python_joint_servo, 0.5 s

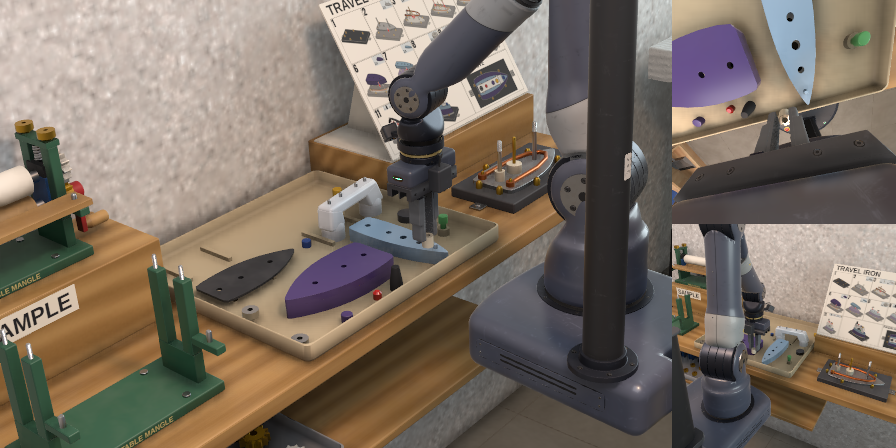R joints -17 14 122 1 44 12, 316 81 82, -1 0 -100, 8 -100 0, 17. Torso joints 512. Base. Camera -758 1189 850, 68 -59 -44, -68 -73 -8
arm.servo_j([-0.297, 0.240, 2.133, 0.009, 0.773, 0.206])
arm.gripper.move(0.017)
torso.move(0.512)
base.move(0.000, 0.000, 0.000)

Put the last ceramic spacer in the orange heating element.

arm.servo_j([0.125, 0.227, 2.031, 0.000, 0.890, -0.208])
arm.gripper.move(0.012)
